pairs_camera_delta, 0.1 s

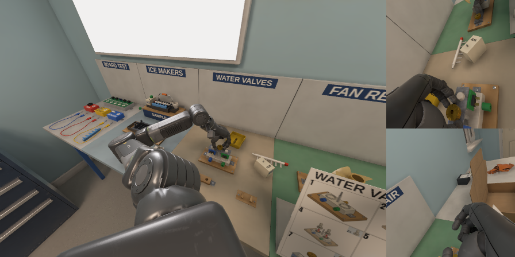R 560 87 255, 29 -4 96, 94 18 -28, 19, tips 17 23 106, 17 71 108, 6 43 74, -10 40 66, -21 39 59. L 133 90 644, 3 79 62, -97 17 -16, 30, tips 16 -24 124, 24 -69 125, 6 -69 125, -10 -42 59, -22 -41 54. Base. Head 72 38. Camera 580, -3 -78 -62

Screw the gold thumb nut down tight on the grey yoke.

R: position x=+0 y=+0 z=+0 grip=+1 thumb thumb_x=+0 thumb_y=+0 thumb_z=+0 middle middle_x=+0 middle_y=+0 middle_z=+0 ring ring_x=+0 ring_y=+0 ring_z=+0 little little_x=+1 little_y=+0 little_z=-1 | L: position x=+1 y=+0 z=+0 rotation rx=-1.0 ry=-20.6 rz=-16.2 grip=+1 thumb thumb_x=-1 thumb_y=+0 thumb_z=+0 index index_x=+0 index_y=+0 index_z=+0 middle middle_x=+0 middle_y=-1 middle_z=+0 ring ring_x=+0 ring_y=+0 ring_z=+4 little little_x=+1 little_y=+1 little_z=+3 | head pan=-0.1 tilt=+0.0
